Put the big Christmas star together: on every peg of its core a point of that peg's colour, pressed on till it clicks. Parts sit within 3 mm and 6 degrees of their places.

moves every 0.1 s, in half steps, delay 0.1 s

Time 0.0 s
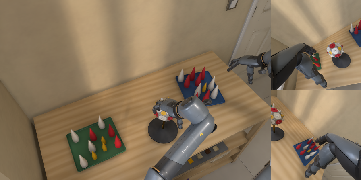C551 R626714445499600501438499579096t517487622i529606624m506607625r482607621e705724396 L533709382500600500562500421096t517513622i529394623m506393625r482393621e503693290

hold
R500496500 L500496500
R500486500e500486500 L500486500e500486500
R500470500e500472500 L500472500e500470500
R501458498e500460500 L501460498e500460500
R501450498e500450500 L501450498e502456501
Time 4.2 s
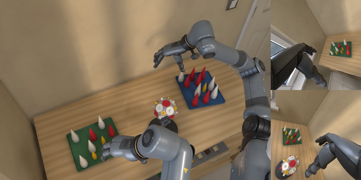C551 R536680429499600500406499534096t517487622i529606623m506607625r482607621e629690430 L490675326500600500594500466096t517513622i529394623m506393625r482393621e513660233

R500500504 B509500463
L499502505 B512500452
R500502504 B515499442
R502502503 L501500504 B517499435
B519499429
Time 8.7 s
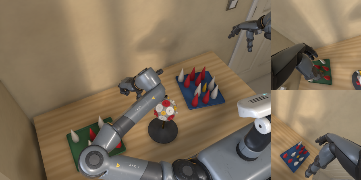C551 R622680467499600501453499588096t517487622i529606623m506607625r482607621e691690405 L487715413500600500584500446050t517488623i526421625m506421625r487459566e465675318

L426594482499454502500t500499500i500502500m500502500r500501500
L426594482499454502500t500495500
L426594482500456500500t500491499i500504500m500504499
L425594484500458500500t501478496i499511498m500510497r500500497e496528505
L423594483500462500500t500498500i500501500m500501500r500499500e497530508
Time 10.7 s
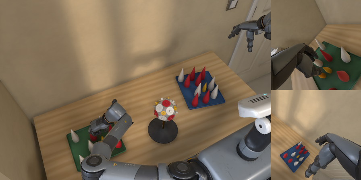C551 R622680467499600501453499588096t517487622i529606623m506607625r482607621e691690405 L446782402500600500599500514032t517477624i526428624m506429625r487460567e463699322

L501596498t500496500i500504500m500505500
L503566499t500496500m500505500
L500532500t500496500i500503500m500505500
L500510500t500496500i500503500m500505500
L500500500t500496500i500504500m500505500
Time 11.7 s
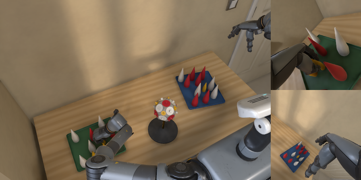C551 R622680467499600501453499588096t517487622i529606623m506607625r482607621e691690405 L446798401500600501599500513013t517469624i525437625m506441625r487460567e464707325

Lt501488496i500504498m500506497r500500499
Lt502477493i499507497m500511496r500500497
Lt503477493m500511496
Li499509497r500500497
L500496500t502481494m500512495r500500497
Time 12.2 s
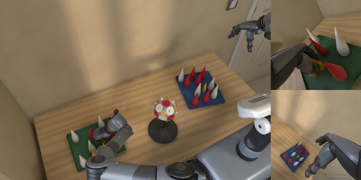C551 R622680467499600501453499588096t517487622i529606623m506607625r482607621e691690405 L446798401500600500599500513010t517466623i525438625m506442625r487460564e464707325

L500474500r500500497
L499446502r500500497
L500414500499500497500t502481493r500500497e492452480
L501392498498504493500e492436476
L497376501500510487500t502480492i499510496m500512493r500499498
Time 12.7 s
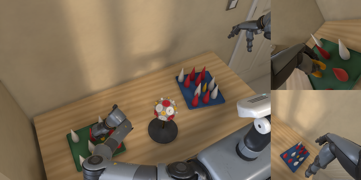C551 R622680467499600501453499588096t517487622i529606623m506607625r482607621e691690405 L447780402502600500599498512009t517466623i525438625m506442625r487460559e463697320

L499372502499514478500t503477491i499512496m500514493r500499498
L509374510501518468500t503475490i499513495m500515492
L522380521500522464500t503474489i499514495r500499499
L544394537500526460500m500515492
L565412551500526458500r500498499
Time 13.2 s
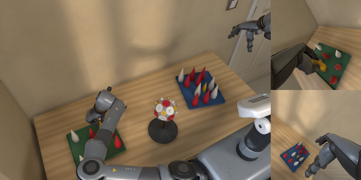C551 R622680466499600501453499588096t517487622i529606623m506607625r482607621e691690405 L452748406530595499595470495009t517465623i525438624m506442625r487458557e463684314

L578432560501526456500e506484549
L585446565501528456500
L591456567500528458500
L595466566502524460500
L604474565501522462500t503477491i499512496m500514492
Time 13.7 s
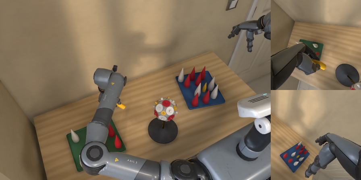C551 R622680467499600501453499588096t517487622i529606623m506607625r482607621e691690405 L474734421560579489575439475009t517465623i525438624m506443625r486457556e464683326

L607486558502520465500t503476490i499513495m500515492
L607504541501516473500t503474489i499514495m500516491e517516548
L601520521500512481500e512516532
L578526503502506488500t502477491i499512496m500514492e503514514
L550526490t502480493i499511496m500513493
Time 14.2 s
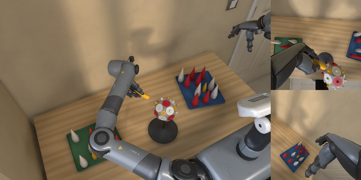C551 R622680467499600501453499588096t517487622i529606623m506607625r482607621e691690405 L505734432576561478552422464009t517465623i525438624m506443625r486457556e469688342

L522516491t502479492i499512496m500514492
L506506496500500500500t502483494i499510497m500512494
Lt502482494
hold
hold
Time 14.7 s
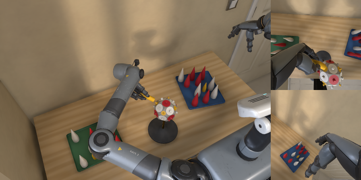C551 R622680467499600501453499588096t517487622i529606623m506607625r482607621e691690405 L508737431577561479551422464009t517466623i525438624m506443625r486457556e469689342

hold
hold
L498500499
hold
L497500501
hold
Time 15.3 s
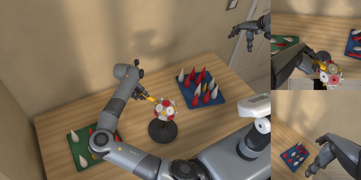C551 R622680467499600501453499588096t517487622i529606623m506607625r482607621e691690405 L508737431577561479552422464009t517466624i525438624m506443625r486457556e469689342

hold
hold
L501500498499504504500
L502498501494512511500
L506500500492514510500
L509502499496508505500
